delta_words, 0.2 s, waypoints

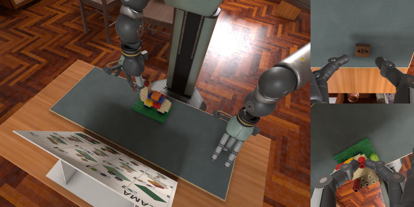R -55 517 462, 0 100 -1, -60 1 80, 9, tips 0 -14 144, 23 89 140, 0 12 146, -23 89 140. L 302 624 301, -1 100 0, 52 1 85, 46, tips 0 32 145, 23 -101 130, 0 -31 147, -23 -102 129. Base. Camera 688, 4 80 59, 100 -5 0

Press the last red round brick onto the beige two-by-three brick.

R right 20 up 35 away 12 tipaway 1 ccw 12 close 9t500521490i500499500m500468481r500498501 L open 1t500500500i500498498m500500500r500501501 B500500500
